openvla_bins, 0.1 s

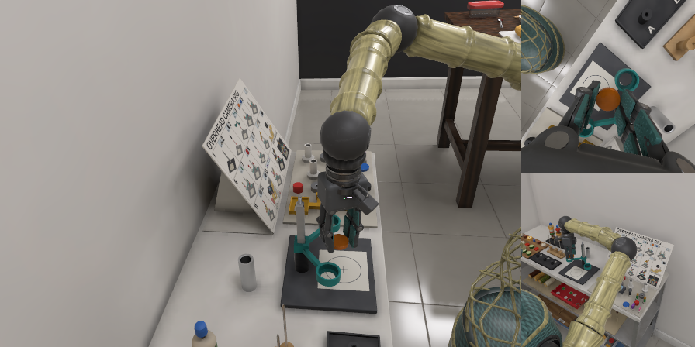R 159 126 872, 5 83 56, -97 17 -17, 37. Camera 1529, -8 -83 -55

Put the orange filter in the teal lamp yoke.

124 138 126 128 128 128 68
